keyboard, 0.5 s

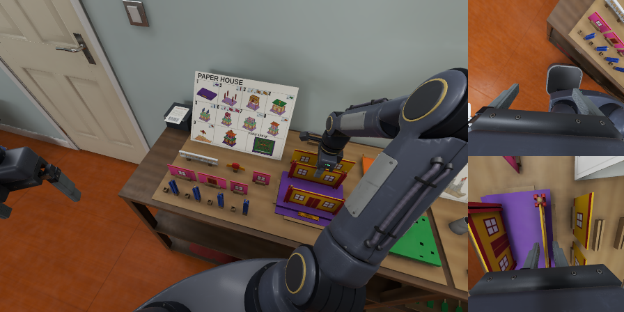R 302 622 437, 0 100 0, 29 0 96, 26. L -367 364 182, 0 100 0, 96 0 29, 110. Base. Camera 726, 0 78 63, 100 0 0

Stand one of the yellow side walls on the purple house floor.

R> r25
